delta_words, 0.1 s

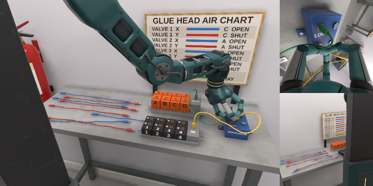R 344 463 593, 51 77 -38, 55 -64 -54, 5, tips 0 -3 132, 12 7 137, -14 8 139. Base. Camera 534, -3 48 87, 100 5 0

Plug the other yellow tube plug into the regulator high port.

R down 2 near 3 close 5t500500500i487493491m515491489 B500500500
